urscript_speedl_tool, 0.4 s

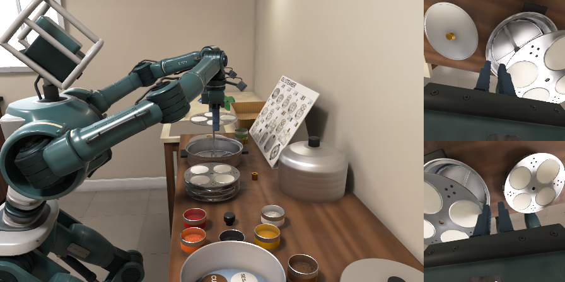R 7 319 1039, 0 100 -2, 6 -2 -100, 15. L -6 318 1243, 0 100 1, 6 1 -100, 15. Base. Camera 1315, -1 34 94, 100 2 0

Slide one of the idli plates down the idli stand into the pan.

speedl(in_tool([0.004, -0.042, 0.030, 0.00, 0.01, -0.01]), a=5) # right
rq_move(218) # right
speedl(in_tool([0.003, -0.042, 0.029, -0.02, 0.00, -0.01]), a=5) # left
rq_move(218) # left
set_base([0.000, 0.000, 0.000])
